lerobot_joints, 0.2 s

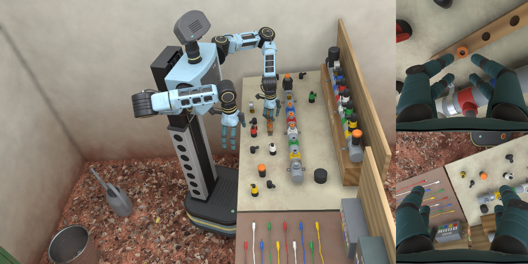R joints 8 128 10 120 -48 86 119, 351 -319 389, 0 0 -100, 0 100 0, 112, tips 19 -66 131, 19 66 131, -19 66 131, -19 -66 131. L joints 73 53 -103 124 -113 74 153, 349 164 67, 0 0 -100, 21 98 0, 25, tips 19 21 131, 19 -20 130, -19 -21 130, -19 20 130. Torso joints 730. Base. Camera 828 -1234 1380, -43 61 -67, 89 41 -20
{"right_j1.pos": 8.2, "right_j2.pos": 127.8, "right_j3.pos": 9.9, "right_j4.pos": 120.3, "right_j5.pos": -48.4, "right_j6.pos": 86.0, "right_j7.pos": 119.3, "right_grip.pos": 100, "right_thumb_x.pos": 18.6, "right_thumb_y.pos": -65.9, "right_thumb_z.pos": 131.2, "right_index_x.pos": 18.6, "right_index_y.pos": 65.7, "right_index_z.pos": 131.2, "right_middle_x.pos": -18.6, "right_middle_y.pos": 65.7, "right_middle_z.pos": 131.2, "right_ring_x.pos": -18.6, "right_ring_y.pos": -65.7, "right_ring_z.pos": 131.2, "left_j1.pos": 73.4, "left_j2.pos": 53.2, "left_j3.pos": -102.8, "left_j4.pos": 123.8, "left_j5.pos": -113.3, "left_j6.pos": 74.3, "left_j7.pos": 152.9, "left_grip.pos": 22, "left_thumb_x.pos": 18.5, "left_thumb_y.pos": 21.4, "left_thumb_z.pos": 130.5, "left_index_x.pos": 18.6, "left_index_y.pos": -19.8, "left_index_z.pos": 130.3, "left_middle_x.pos": -18.6, "left_middle_y.pos": -20.7, "left_middle_z.pos": 130.0, "left_ring_x.pos": -18.6, "left_ring_y.pos": 20.3, "left_ring_z.pos": 130.1, "t1.pos": 730.0, "forward.pos": 0.0, "left.pos": 0.0, "turn_left.pos": 0.0}

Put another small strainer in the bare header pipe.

{"right_j1.pos": 8.2, "right_j2.pos": 127.8, "right_j3.pos": 9.8, "right_j4.pos": 120.3, "right_j5.pos": -48.4, "right_j6.pos": 86.0, "right_j7.pos": 119.3, "right_grip.pos": 100, "right_thumb_x.pos": 18.6, "right_thumb_y.pos": -65.8, "right_thumb_z.pos": 131.2, "right_index_x.pos": 18.6, "right_index_y.pos": 65.7, "right_index_z.pos": 131.2, "right_middle_x.pos": -18.6, "right_middle_y.pos": 65.7, "right_middle_z.pos": 131.2, "right_ring_x.pos": -18.6, "right_ring_y.pos": -65.7, "right_ring_z.pos": 131.2, "left_j1.pos": 71.1, "left_j2.pos": 51.5, "left_j3.pos": -104.2, "left_j4.pos": 121.2, "left_j5.pos": -116.4, "left_j6.pos": 72.7, "left_j7.pos": 153.0, "left_grip.pos": 22, "left_thumb_x.pos": 18.5, "left_thumb_y.pos": 22.4, "left_thumb_z.pos": 131.5, "left_index_x.pos": 18.6, "left_index_y.pos": -21.8, "left_index_z.pos": 131.3, "left_middle_x.pos": -18.6, "left_middle_y.pos": -21.7, "left_middle_z.pos": 131.0, "left_ring_x.pos": -18.6, "left_ring_y.pos": 22.4, "left_ring_z.pos": 131.1, "t1.pos": 730.0, "forward.pos": 0.0, "left.pos": 0.0, "turn_left.pos": 0.0}
